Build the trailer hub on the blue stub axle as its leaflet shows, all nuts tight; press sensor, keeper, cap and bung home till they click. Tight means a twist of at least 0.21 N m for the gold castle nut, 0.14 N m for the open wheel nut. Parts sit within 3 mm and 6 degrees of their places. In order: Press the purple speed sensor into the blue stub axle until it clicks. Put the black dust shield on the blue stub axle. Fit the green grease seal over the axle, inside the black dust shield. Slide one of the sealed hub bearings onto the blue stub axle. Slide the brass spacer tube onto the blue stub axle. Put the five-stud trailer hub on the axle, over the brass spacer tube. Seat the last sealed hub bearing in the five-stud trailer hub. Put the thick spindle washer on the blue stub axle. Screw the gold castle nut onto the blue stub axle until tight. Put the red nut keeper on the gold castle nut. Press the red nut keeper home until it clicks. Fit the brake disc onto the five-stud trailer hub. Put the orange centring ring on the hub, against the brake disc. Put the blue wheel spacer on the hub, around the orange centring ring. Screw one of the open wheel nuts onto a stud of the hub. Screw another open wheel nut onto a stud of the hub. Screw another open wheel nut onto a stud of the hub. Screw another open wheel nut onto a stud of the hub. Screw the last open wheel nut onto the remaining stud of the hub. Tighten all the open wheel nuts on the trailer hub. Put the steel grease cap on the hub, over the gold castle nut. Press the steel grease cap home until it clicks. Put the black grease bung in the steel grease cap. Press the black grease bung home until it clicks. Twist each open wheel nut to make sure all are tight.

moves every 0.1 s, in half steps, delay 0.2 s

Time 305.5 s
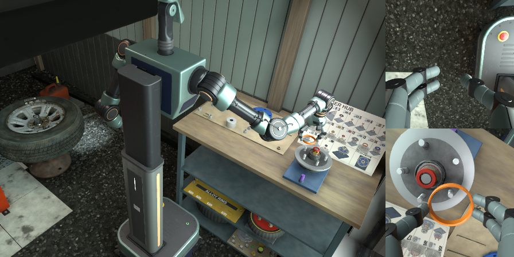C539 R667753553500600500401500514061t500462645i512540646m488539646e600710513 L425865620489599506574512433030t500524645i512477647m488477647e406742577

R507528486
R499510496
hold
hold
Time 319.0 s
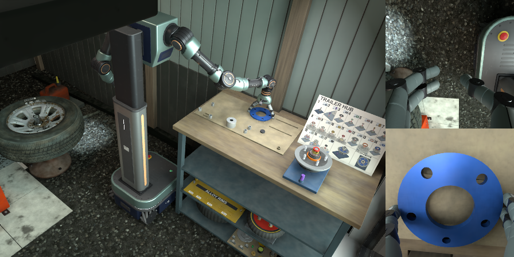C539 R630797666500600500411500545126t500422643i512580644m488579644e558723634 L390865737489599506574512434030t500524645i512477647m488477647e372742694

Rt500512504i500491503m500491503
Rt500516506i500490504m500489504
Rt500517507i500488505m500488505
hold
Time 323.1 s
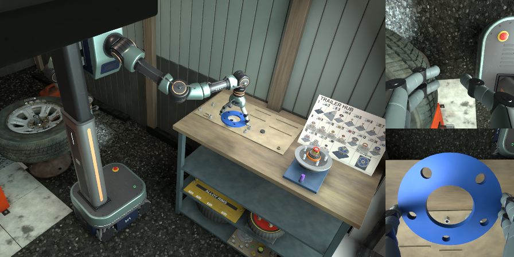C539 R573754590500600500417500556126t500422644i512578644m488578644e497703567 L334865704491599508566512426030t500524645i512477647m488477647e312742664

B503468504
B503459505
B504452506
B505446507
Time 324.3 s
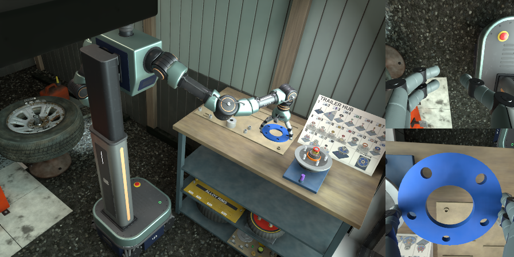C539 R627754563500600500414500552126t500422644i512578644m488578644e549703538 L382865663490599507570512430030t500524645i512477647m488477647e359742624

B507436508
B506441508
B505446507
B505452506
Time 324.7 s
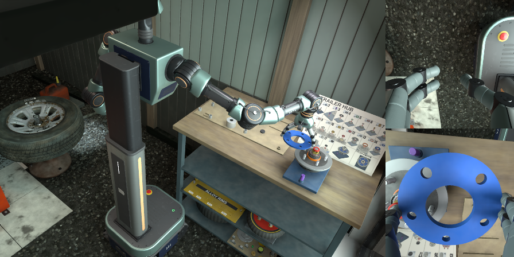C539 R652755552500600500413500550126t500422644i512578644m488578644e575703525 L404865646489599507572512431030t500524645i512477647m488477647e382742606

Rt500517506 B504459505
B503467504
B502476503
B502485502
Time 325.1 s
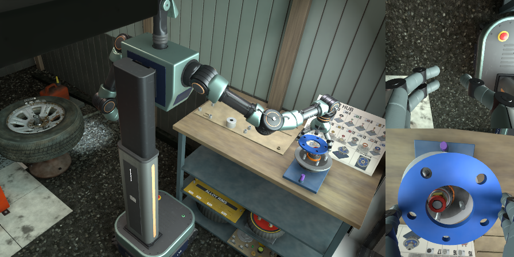C539 R669754545500600500412500548126t500422644i512578644m488578644e593703515 L419865634489599506573512433030t500524645i512477647m488477647e399742593

hold
hold
hold
hold
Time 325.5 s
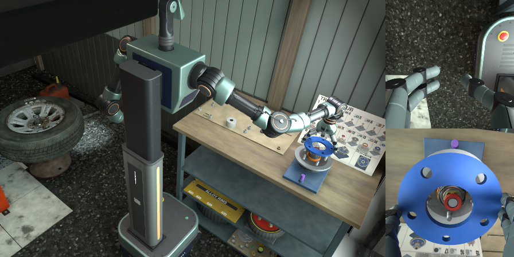C539 R673754543500600500412500548126t500422644i512578644m488578644e600703512 L424865631489599506573512433030t500524645i512477647m488477647e405742589

hold
hold
hold
hold
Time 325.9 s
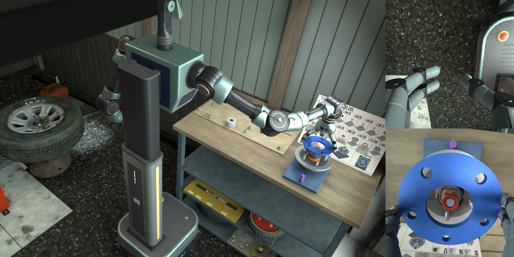C539 R673754543500600500412500548126t500422644i512578644m488578644e599703513 L423865631489599506573512433030t500524645i512477647m488477647e405742589

hold
hold
hold
R497512505
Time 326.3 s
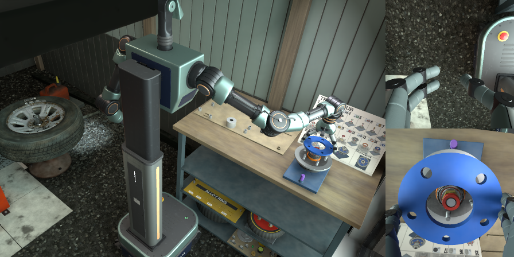C539 R673754543500600500412500548126t500422644i512578644m488578644e600703513 L423865631489599506573512433030t500524645i512477647m488477647e405742589

R498526509500498500500
R496520509
hold
hold
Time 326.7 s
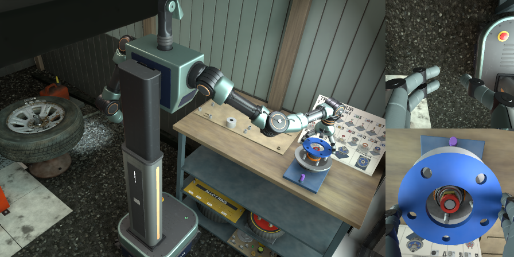C539 R673758544500600500412500547126t500422644i512578644m488578644e599704514 L423865631489599506573512433030t500524645i512477647m488477647e405742589

hold
hold
R498496498
R498506498502502498500
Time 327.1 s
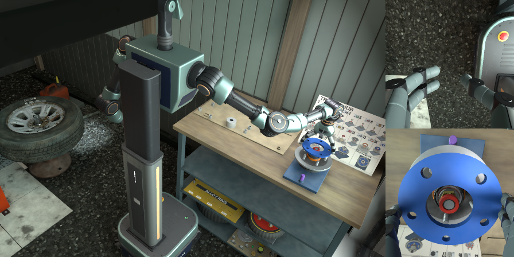C539 R673758545500600500412500547126t500422644i512578644m488578644e599705514 L423865631489599506573512433030t500524645i512477647m488477647e405742589

R498522500505504495500
R498534498
R498534498
R498532498
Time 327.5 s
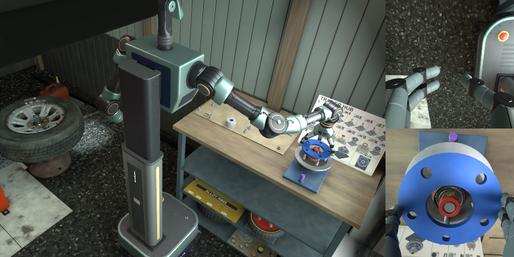C539 R673762545502600502412501548126t500422644i512578644m488578644e598705513 L423865631489599506573512433030t500524645i512477647m488477647e405742589

R498526500500500498500
R496522501
R496518499
R498510498
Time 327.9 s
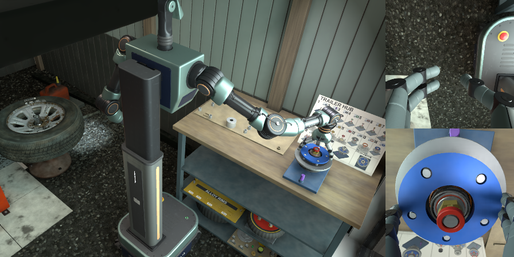C539 R673769545502600502412501548126t500423644i512578644m488578644e597708515 L423865631489599506573512433030t500524645i512477647m488477647e405742589

hold
hold
hold
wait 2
R496494499
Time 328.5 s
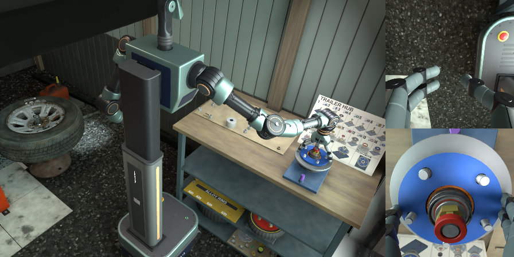C539 R673772545503600502412501548126t500423644i512578644m488578644e597709516 L423865631489599506573512433030t500524645i512477647m488477647e405742589

hold
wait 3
R498494500502496500500
R496494499502494500500t500518506i500489505m500489505
R496494499500494500500
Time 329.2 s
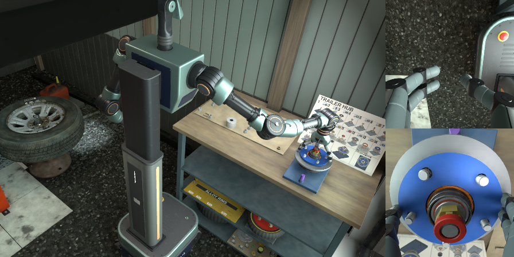C539 R673772544503600502412501548126t500423644i512578644m488578644e597709515 L423865631489599506573512433030t500524645i512477647m488477647e405742589

R496496501500494500500
R496496501
hold
hold
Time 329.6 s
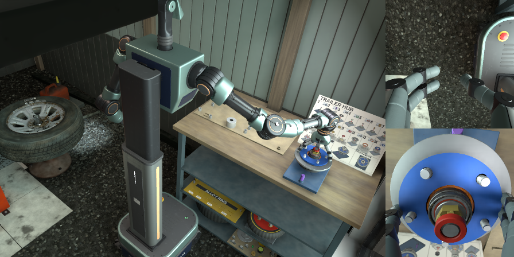C539 R673772544502600503410501544126t500423644i512579644m488579645e597709515 L423865631489599506573512433030t500524645i512477647m488477647e405742589

R496496499t500508503i500494502m500494502
Rt500501500i500501500m500501500
Rt500499499i500502499m500502499
Rt500498498i500503498m500503498
Rt500495497i500504497m500504497
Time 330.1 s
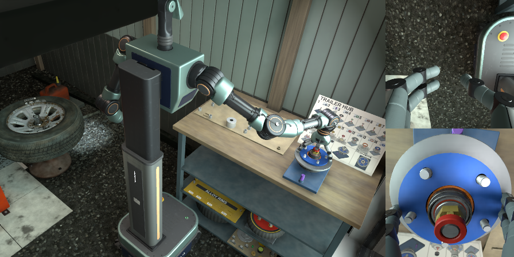C539 R673772544502600503410501544126t500422644i512579644m488579644e597709515 L423865631489599506573512433030t500524645i512477647m488477647e405742589

Rt500492495i500507495m500508494
Rt500493496
Ri500503498m500503497
hold
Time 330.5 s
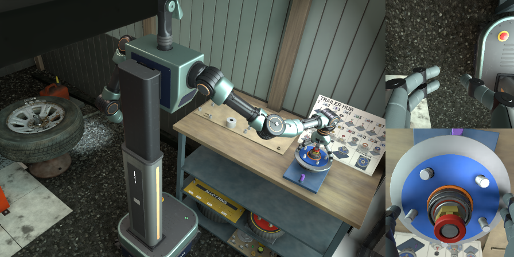C539 R673772544502600503410501544126t500418641i512583641m488583642e597709515 L423865631489599506573512433030t500524645i512477647m488477647e405742589

Rm500499500
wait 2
R498490500
R498478500
R498468500
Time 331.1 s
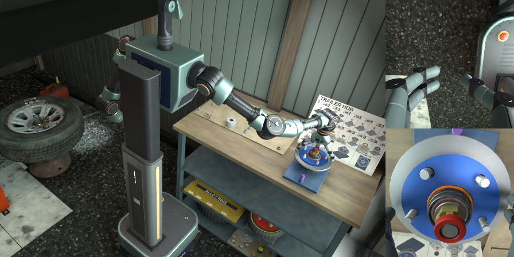C539 R673772544502600503410501544126t500413638i512586639m488586639e597709515 L423865631489599506573512433030t500524645i512477647m488477647e405742589

R498468498
R498476498
hold
hold
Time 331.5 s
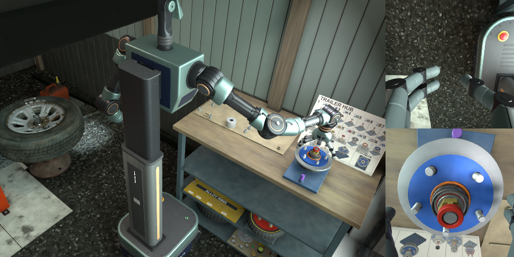C539 R673766544502600503410501544126t500413638i512586639m488586639e598707514 L423865631489599506573512433030t500524645i512477647m488477647e405742589

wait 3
Rt500502501i500498501m500498501
Rt500505504i500494504m500495504
Rt500509506i500490506m500491506
Rt500510506i500490506m500490506
Ri500492504
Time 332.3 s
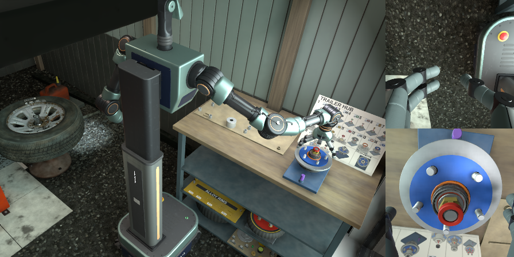C539 R673766544502600503410501544126t500415639i512585640m488584640e598707513 L423865631489599506573512433030t500524645i512477647m488477647e405742589

hold
Ri500498501m500498501
Rm500499501
R496492501t500504500i500495500m500494501
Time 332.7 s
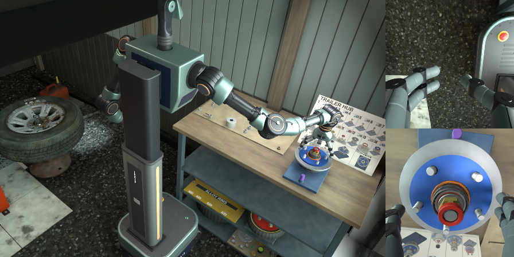C539 R673766544502600503410501544126t500425645i512574646m488575646e598707513 L423865631489599506573512433030t500524645i512477647m488477647e405742589

R498464498t500512500i500487500m500487500
R495438503t500512500i500488500m500488500
R481438533500496500500t500510500i500489500m500489500
R463458565500492500500t500507500i500488500m500488500
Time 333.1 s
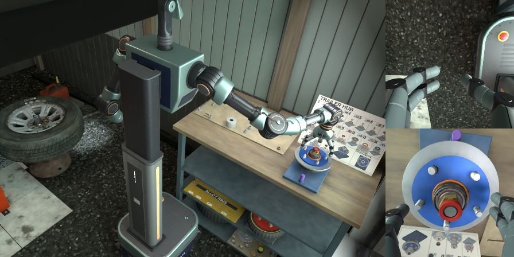C539 R673761544502600503410501544115t500433646i512565647m488565647e598706513 L423865631489599506573512433030t500524645i512477647m488477647e405742589

R452486588500490500500t500506500i500488500m500488500
R447504595500490500500t500505500i500488500m500489500
R444512600500488500500t500506500i500488500m500488500
R444512600500488500500t500507500i500488500m500488500
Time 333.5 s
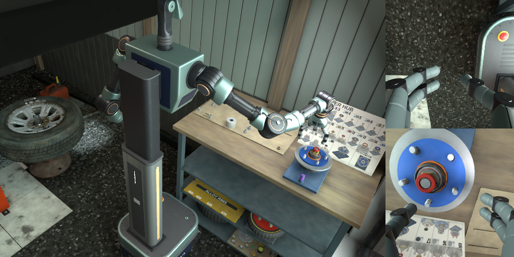C539 R666755558502600503408501539091t500443646i512551647m488551647e598707514 L423865631489599506573512433030t500524645i512477647m488477647e405742589

R445512598498490500500t500509500i500488500m500488500
R444512598498490500500t500510500i500488500m500488500
R443512594500488500500t500510500i500488500m500488500
R440512593500488500500t500509500i500488500m500488500
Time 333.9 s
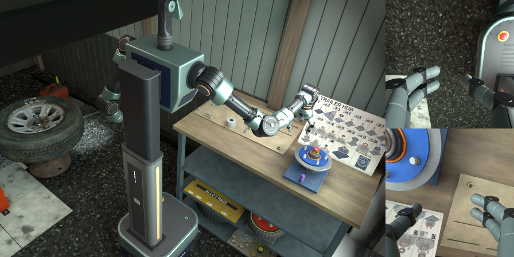C539 R655758579502600502405501532069t500451646i512537647m488537647e595717527 L423865631489599506573512433030t500524645i512477647m488477647e405742589

R438512591500488500500t500510500i500495500m500495500
R436512590500488500500t500512500i500496500m500495500
R433512588500490500500t500512500i500498500
R429512589500490502500t500502499i500497499
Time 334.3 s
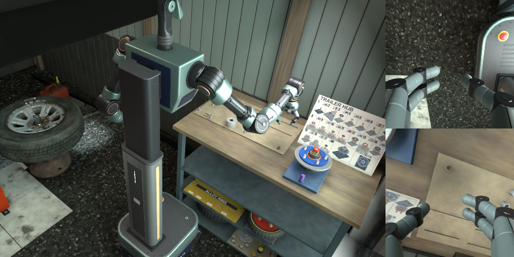C539 R643761599502600502403501523046t500463646i512526647m488526647e589726543 L423865631489599506573512433030t500524645i512477647m488477647e405742589

R428512585498488502500t500505498i500494498m500494498
R426512582498488500500t500503500i500499500m500498500
R425512580500488500500t500509499i500496500m500495499
R421514581500488500500t500513497i500493498m500493498
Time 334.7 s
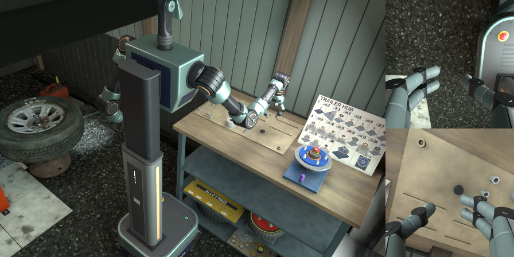C539 R629764618501600501401501515033t500471645i512521646m488522646e579731559 L423865631489599506573512433030t500524645i512477647m488477647e405742589

R420512577500490500500t500501500i500501500m500501500
R418512575500490500500i500505501m500505501
R420512575500488500500i500506502
R418514577500488500500i500503501
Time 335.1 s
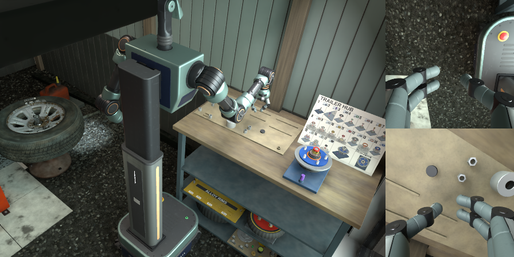C539 R612767635501600501400501507022t500479644i512519645m488518645e566733574 L423865632490599506573512433030t500524645i512477647m488477647e405742589

R422518572500488500500
R427526567500486500500
R449538548500490500500
R473546524500494502500
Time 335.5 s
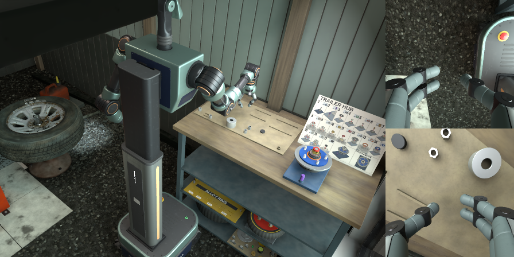C539 R596771651501600500400501498030t500476645i512523647m488523646e553731586 L423865632490599506573512433030t500524645i512477647m488477647e405742589

R489534506
hold
R501500496
hold
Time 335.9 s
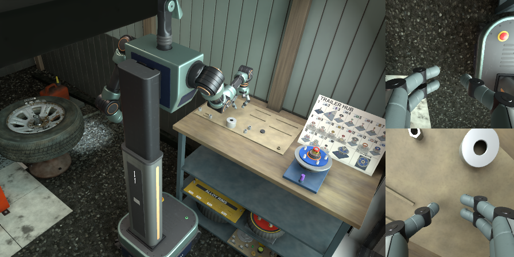C539 R590779657500600500400500494030t500476645i512523647m488523646e549729589 L423865632490599506573512433030t500524645i512477647m488477647e405742589

hold
hold
R502500498
R503500495
hold
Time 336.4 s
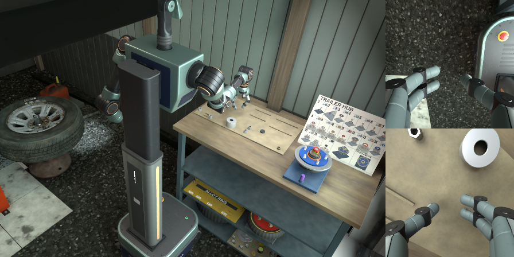C539 R590779656500600500400500494030t500476645i512523647m488523646e549730589 L423865632490599506573512433030t500524645i512477647m488477647e405742589

hold
hold
B497502504
B488508516
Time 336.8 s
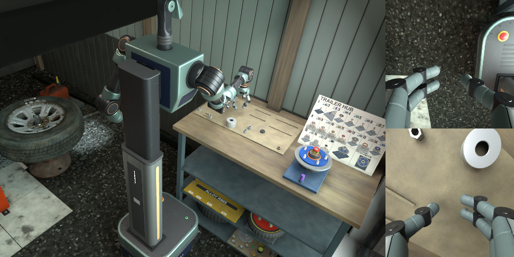C539 R591779656500600500400500494030t500476645i512523647m488523646e549730589 L423865632490599506573512433030t500524645i512477647m488477647e405742589

B475517534
B463524550
B455529560
B453530562
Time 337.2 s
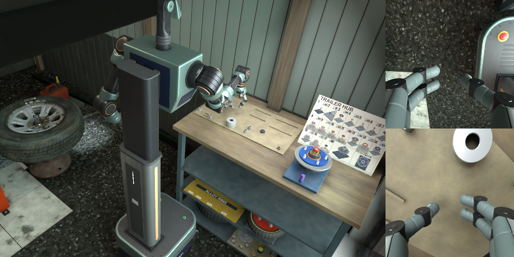C539 R583780660499600500401499489030t500476645i512523647m488523646e542730590 L416865628488599506576512436030t500524645i512477647m488477647e398742584

R500498498 B457528558
B467521545
B480513528
hold
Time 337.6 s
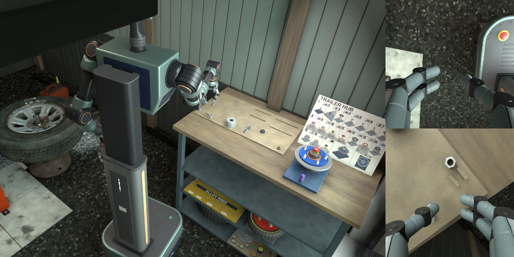C539 R539778668500600500404500472030t500476645i512523647m488523646e515730594 L382865608489599504586511451030t500524645i512477647m488477647e374742562

hold
hold
hold
hold
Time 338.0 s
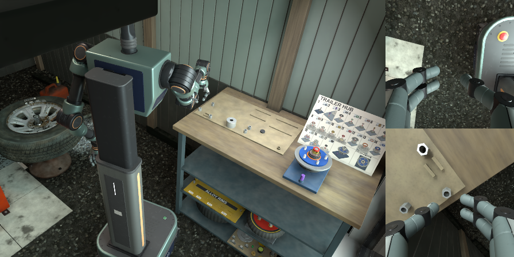C539 R530779670500600500405500468030t500476645i512523647m488523646e508730594 L375865601489599503589512455030t500524645i512477647m488477647e369742556

hold
hold
hold
hold
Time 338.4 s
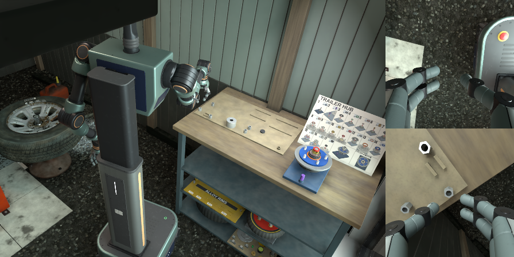C539 R530779670500600500405500468030t500476645i512523647m488523646e508730594 L375865602488599503588512455030t500524645i512477647m488477647e369742556

hold
R502514498500498500500
R503530497500496500500
R504538499500496500500
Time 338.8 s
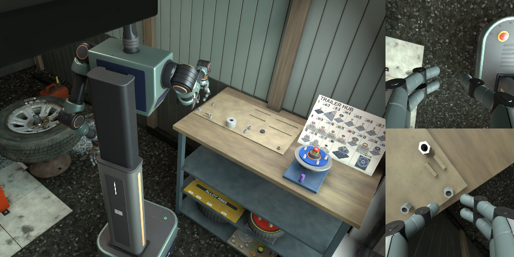C539 R530779670500600500405500468030t500476645i512523647m488523646e508730594 L375865602488599503588512455030t500524645i512477647m488477647e369742556

R504532501
R504518499502498500500
hold
hold
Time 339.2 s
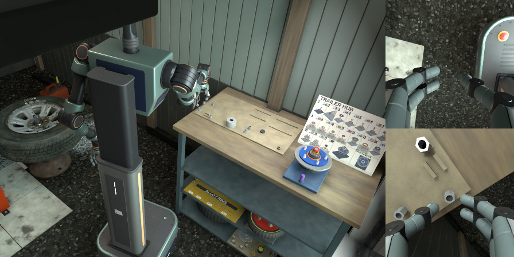C539 R531786671500600500406500465030t500476645i512523647m488523646e509730594 L375865602488599503588512455030t500524645i512477647m488477647e369742556

hold
hold
R500516500498500500500
R500532500
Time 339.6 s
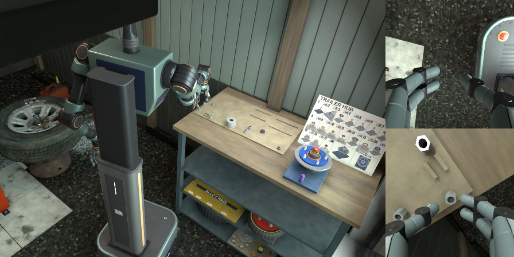C539 R531787670500600500406500465030t500476645i512523647m488523646e509730594 L375865602488599503588512455030t500524645i512477647m488477647e369742556

R500536500
R500532498
R502518498
hold
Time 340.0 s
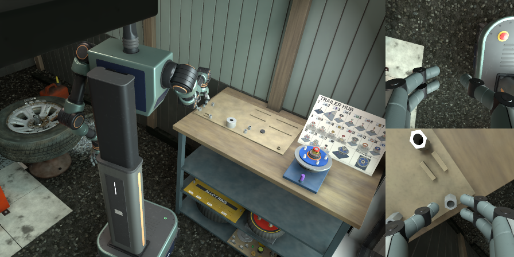C539 R531793671500600499406499465030t500476645i512523647m488523646e510729595 L375865602488599503588512455030t500524645i512477647m488477647e369742556

hold
hold
Rt500504500i500495500m500496500
hold
Rt500504500i500495500m500495500
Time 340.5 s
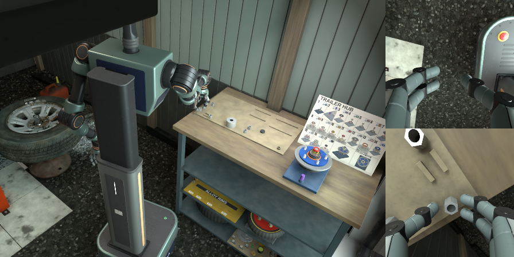C539 R531795671500600500406500465030t500476645i512523647m488523646e510729595 L375865602488599503588512455030t500524645i512477647m488477647e369742556

Rt500504500i500495500m500495500
Rt500504500i500495500m500496500
Rt500504500i500495500m500495500
Rt500504500i500495500m500495500
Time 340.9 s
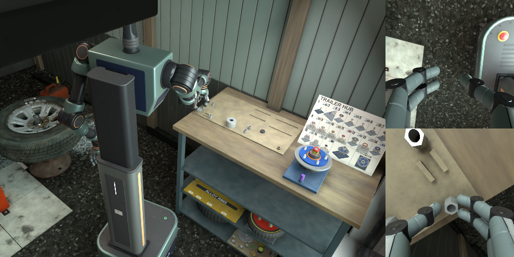C539 R531795671500600500406500465020t500480645i512518647m488518646e510729595 L375865602488599503588512455030t500524645i512477647m488477647e369742556

Rt500504500i500495500m500495500
Rt500501500i500499500m500499500
R500498498t500504498i500497498m500498498
Rt500507497i500495497m500495498
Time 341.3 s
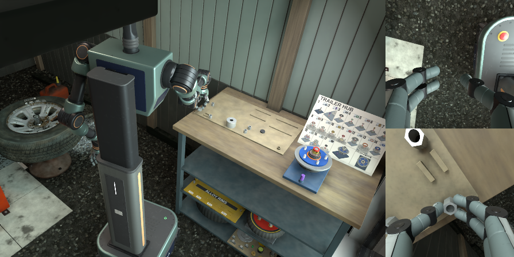C539 R531795671500600500406500465013t500484646i512513647m488514647e510729595 L375865602488599503588512455030t500524645i512477647m488477647e369742556

Rt500508497i500494497m500494498
Ri500494498m500494498
hold
Rm500494498
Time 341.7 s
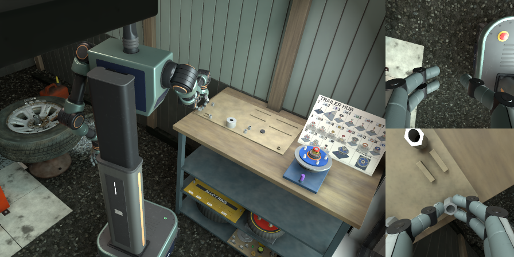C539 R531795671500600499406500465011t500485645i512512646m488513646e510729595 L375865602488599503588512455030t500524645i512477647m488477647e369742556

hold
hold
R517480484
R538464467500504500500
R560458448500506500500
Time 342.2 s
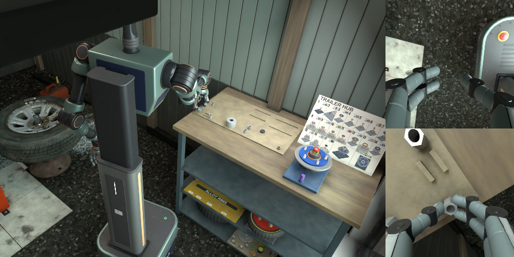C539 R531795671500600500406500465011t500485645i512512646m488513646e510729595 L375865602488599503588512455030t500524645i512477647m488477647e369742556

R576460434500506500500
R583462429498508500500
R583464431498508500500
R583462431500508500500
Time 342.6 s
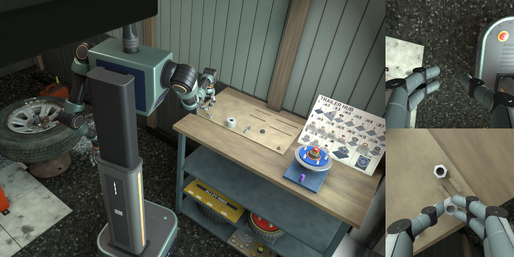C539 R542788661500600500405500468011t500485645i512512646m488513646e515735587 L375865602488599503588512455030t500524645i512477647m488477647e369742556

R581462431500506500500
R583462429500506500500
R581464431500508500500
R583462429500508500500
